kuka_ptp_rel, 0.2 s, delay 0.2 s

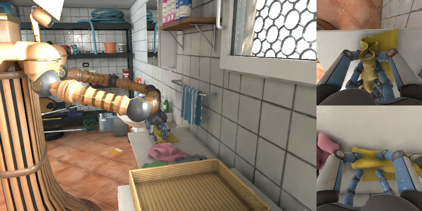R joints 32 75 -93 100 70 -88 28, 688 -67 42, 9 -1 -100, 75 66 7, 64, tips 0 -42 179, 42 0 179, 0 42 179, -42 0 179. L joints 33 77 -94 98 72 -85 -73, 701 78 40, 9 -1 -100, 75 65 6, 26, tips 0 20 176, 19 -2 175, 4 -25 178, -22 6 176. Torso joints 279. Base. Camera 264 -1393 611, 29 92 -25, 95 -31 -1

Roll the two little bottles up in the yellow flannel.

R: PTP_REL {A1 -0.25, A2 -0.28, A3 0.09, A4 -1.04, A5 0.68, A6 -0.15, A7 -0.75}
R: GRIP(65.3)
L: PTP_REL {A1 -0.37, A2 -0.22, A3 0.03, A4 -0.98, A5 0.64, A6 -0.28, A7 -0.57}
L: GRIP(10.4)
